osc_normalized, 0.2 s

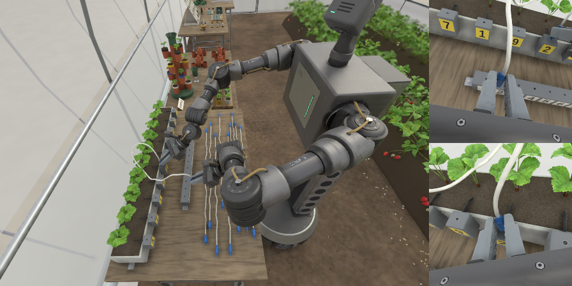R 739 62 130, 75 32 -58, 39 -92 0, 12. L 580 187 152, 82 -2 -57, -2 -100 0, 12. Base. Camera 474 627 884, 1 -66 -75, -100 3 -4

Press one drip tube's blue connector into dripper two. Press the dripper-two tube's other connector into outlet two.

[0.002, 0.001, -0.072, -0.011, 0.026, 0.001, 1.00, -0.002, -0.079, -0.217, -0.003, -0.001, -0.004, 1.00, 0.000, 0.000, 0.000]
